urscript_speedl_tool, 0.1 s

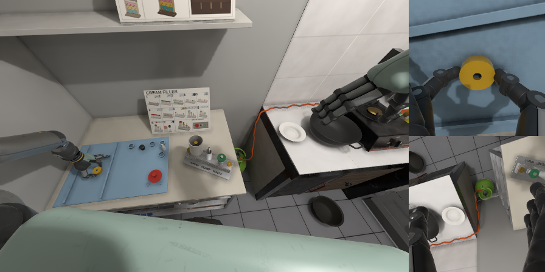R 377 243 246, 0 100 0, -99 0 10, 126, tips 0 -75 145, 23 74 147, 0 74 147, -23 74 147. L -628 758 317, 1 100 0, -11 0 -99, 39, tips 0 30 145, 23 -94 137, 0 -27 146, -23 -94 136. Base. Camera 1603, 0 80 60, 100 0 0

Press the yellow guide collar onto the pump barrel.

speedl(in_tool([0.000, 0.000, 0.000, 0.00, 0.00, 0.00]), a=5) # right
rq_move(0) # right
set_thumb([0.000, 0.000, 0.000]) # right
set_index([0.000, 0.000, 0.000]) # right
set_middle([0.000, 0.000, 0.000]) # right
set_ring([0.000, 0.000, 0.000]) # right
speedl(in_tool([0.011, -0.001, -0.042, 0.00, 0.00, 0.00]), a=5) # left
rq_move(206) # left
set_thumb([0.000, 0.000, 0.000]) # left
set_index([0.000, 0.018, 0.010]) # left
set_middle([0.000, 0.000, 0.000]) # left
set_ring([0.000, 0.019, 0.011]) # left
set_base([0.000, 0.000, 0.00])
